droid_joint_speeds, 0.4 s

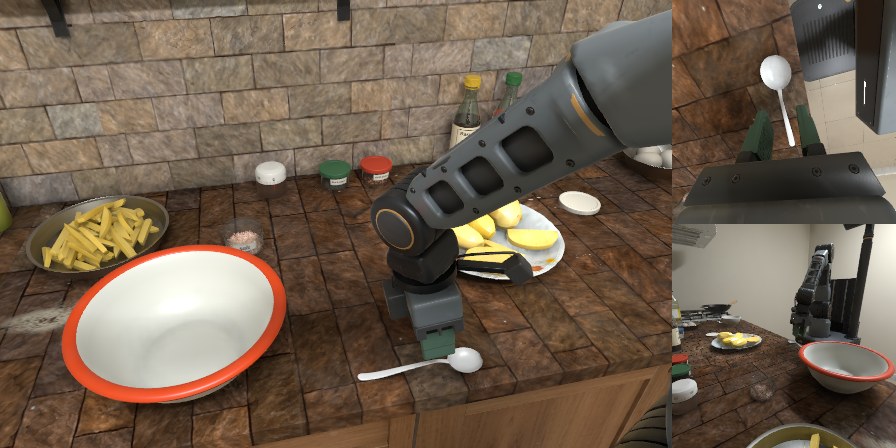R joints -25 1 136 -13 49 -51, 327 88 71, -2 -19 -98, -100 9 0, 31. Torso joints 502. Camera -62 287 526, 81 -16 -57, -21 -98 -1

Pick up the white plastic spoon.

[0.01, 0.10, 0.03, -0.02, -0.13, 0.02, 0.67, 0.000]
